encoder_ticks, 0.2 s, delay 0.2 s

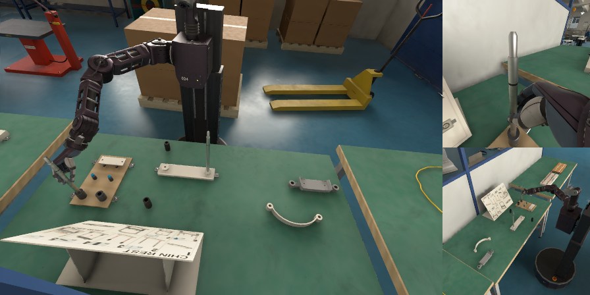R joints 96 33 -124 57 -123 36 -52, 739 -279 121, 55 33 -77, 51 -86 0, 8, tips 12 32 105, 19 53 105, 3 52 104, -8 34 55, -18 33 50. Torso joints 557. Base. Camera 1042 284 741, -68 -7 -73, -16 98 6
3141,2423,641,2700,648,2456,1461,8,12,32,105,19,53,105,3,52,104,-8,34,55,-18,33,50,557,0,0,2048

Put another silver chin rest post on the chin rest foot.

3196,2436,653,2727,696,2495,1406,0,12,42,102,18,49,104,4,48,102,-8,34,55,-18,33,50,557,0,0,2048
